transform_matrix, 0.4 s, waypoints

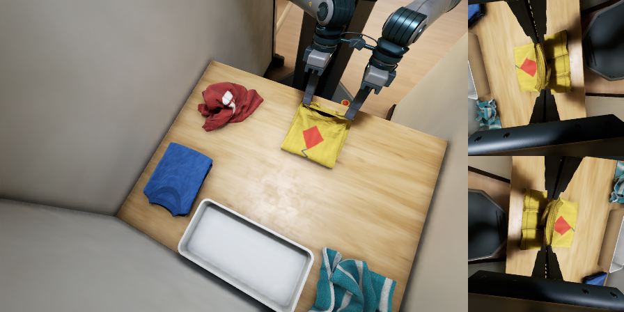R 330 -16 91, 45 -2 -89, 88 -16 44, 3. L 350 120 90, 43 -11 -89, -89 12 -44, 2. Camera 789 -23 812, -27 -21 -94, -31 94 -12
right matrix: 0.151 0.882 0.447 0.330 0.987 -0.158 -0.022 -0.016 0.051 0.445 -0.894 0.091; gripper: 0.003
left matrix: -0.153 -0.889 0.432 0.350 -0.987 0.115 -0.112 0.120 0.050 -0.444 -0.895 0.090; gripper: 0.002

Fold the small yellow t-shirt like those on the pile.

right matrix: 0.149 0.861 0.487 0.317 0.988 -0.155 -0.028 -0.014 0.052 0.485 -0.873 0.051
left matrix: -0.150 -0.869 0.472 0.339 -0.987 0.106 -0.119 0.122 0.054 -0.484 -0.873 0.050
